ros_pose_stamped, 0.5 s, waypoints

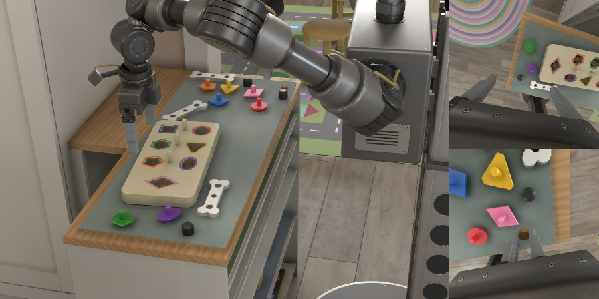R 396 -411 68, 0 0 -100, -4 -100 0, 21. L 539 329 260, 0 0 -100, 0 -100 0, 110. Base. Camera 44 1634 1024, 20 -84 -51, -98 -22 -4
right_pose: {position: {x: 0.3962, y: -0.4112, z: 0.0683}, orientation: {x: 1.000, y: -0.018, z: 0.001, w: 0.002}}
right_gripper: {position: 0.0207}
left_pose: {position: {x: 0.5395, y: 0.3293, z: 0.2595}, orientation: {x: -1.000, y: 0.000, z: 0.000, w: 0.000}}
left_gripper: {position: 0.1100}
base: {forward: 0.0000, left: 0.0000, turn_left: 0.000}

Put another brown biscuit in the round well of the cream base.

right_pose: {position: {x: 0.4696, y: -0.2236, z: 0.0930}, orientation: {x: 1.000, y: -0.018, z: 0.000, w: 0.000}}
right_gripper: {position: 0.0169}
left_pose: {position: {x: 0.5405, y: 0.3303, z: 0.2585}, orientation: {x: -1.000, y: 0.000, z: 0.000, w: 0.000}}
